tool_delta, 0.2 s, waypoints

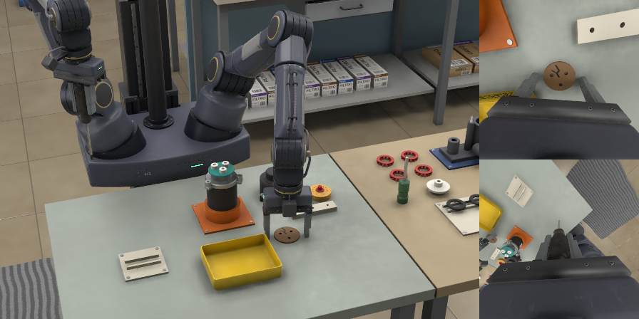R -372 820 1591, 0 100 0, -91 0 42, 29. L 92 1134 1519, 0 100 0, 100 0 6, 84. Base. Camera 1146, -1 52 85, 100 2 0

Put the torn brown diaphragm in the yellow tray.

R500500500500500500490 L500501501500500500474 B500500500
